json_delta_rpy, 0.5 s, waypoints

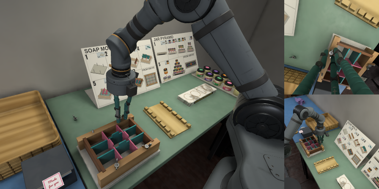R 529 -69 87, 0 0 -100, -59 -81 0, 24. Base. Camera 163 255 539, 52 -64 -57, -74 -67 8

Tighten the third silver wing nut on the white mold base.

{"arm": {"position": {"x": -0.4, "y": -0.3, "z": -0.1}, "rotation": {"roll": 0.0, "pitch": 0.0, "yaw": -0.3}, "grip": 0.00}}
